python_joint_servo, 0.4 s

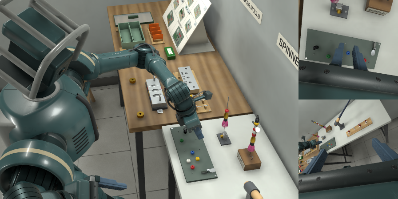R joints -27 72 92 130 -63 98 41, 276 -361 384, 68 35 -65, 9 -91 -40, 110. L joints 72 42 -75 114 -123 93 77, 485 165 101, 38 7 -92, 18 -98 0, 22. Torso joints 352. Base. Camera 366 -790 1044, -4 77 -64, 100 3 -3
right.servo_j([-0.474, 1.258, 1.614, 2.275, -1.101, 1.712, 0.714])
right.gripper.move(0.110)
left.servo_j([1.252, 0.734, -1.304, 1.986, -2.154, 1.626, 1.346])
left.gripper.move(0.022)
torso.move(0.352)
base.move(0.000, 0.000, 0.000)

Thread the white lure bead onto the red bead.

left.servo_j([1.186, 0.565, -1.359, 2.007, -2.256, 1.756, 1.683])
